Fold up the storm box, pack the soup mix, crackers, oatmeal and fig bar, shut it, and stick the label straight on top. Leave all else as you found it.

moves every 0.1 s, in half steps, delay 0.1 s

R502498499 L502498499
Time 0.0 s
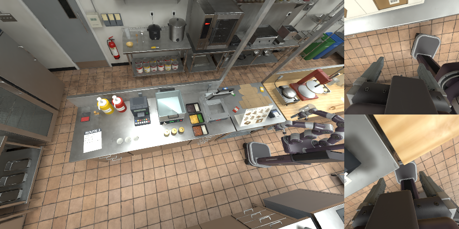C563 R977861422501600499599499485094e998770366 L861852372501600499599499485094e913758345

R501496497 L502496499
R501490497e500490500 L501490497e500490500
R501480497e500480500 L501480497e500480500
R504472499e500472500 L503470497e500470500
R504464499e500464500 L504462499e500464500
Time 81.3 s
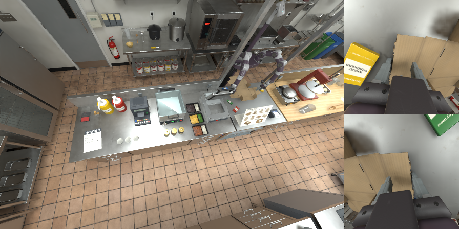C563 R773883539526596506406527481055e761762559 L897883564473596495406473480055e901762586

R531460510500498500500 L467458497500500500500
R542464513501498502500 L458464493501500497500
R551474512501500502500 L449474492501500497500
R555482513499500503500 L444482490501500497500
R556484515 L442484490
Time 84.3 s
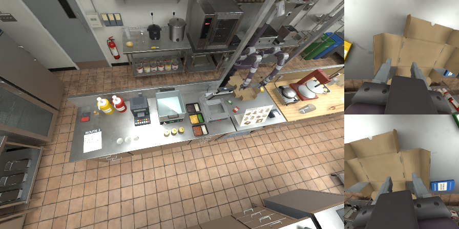C563 R801855539520598504404521480055e783735567 L871855554479598496404479480055e877734583

R504506486504500507500 L480502484492542496500
R508510474506498511497 L467504471488564496507
R513512464506498513500 L459506459486570496500
R519516456505500513500 L451508451486570496506
R522518452505500513500 L443508446486570496500
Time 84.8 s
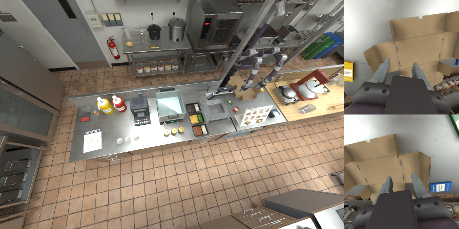C563 R802857534514599508403515480052e787739562 L865856548480598497404481520062e873737580

R521518450506500511500 L440506442486570496507
R523518450506500511500 L440506442486570496500
R521518450504500511496 L443506444484570497506
R520516453505498513500 L446508449484570497500
R516514461505498513494 L453506455484570497507
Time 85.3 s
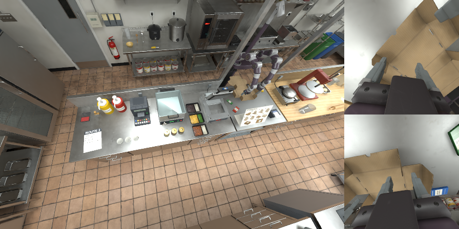C563 R808862520502599514402505481052e794752555 L851858533482598498435490575081e862745575

R513510470504500511500 L462504464486570496500
R509506482503500509500 L475500477489556498506
R504502492 L489500491493528498500
hold
hold
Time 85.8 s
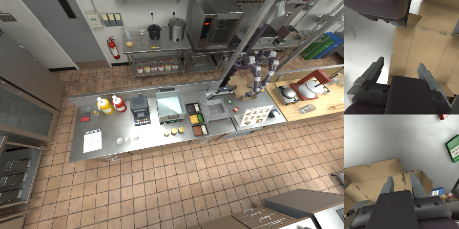C563 R811865513493598519402497480046e797763553 L842860524483598497481499598094e857751572

hold
hold
hold
hold
R501498504
R503498503
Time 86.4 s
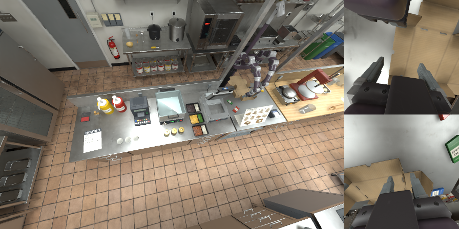C563 R811865513493598518402497480046e797763553 L842860524483598497480500598094e857751572

hold
hold
hold
R496534512504502501500
R492568520507502502494
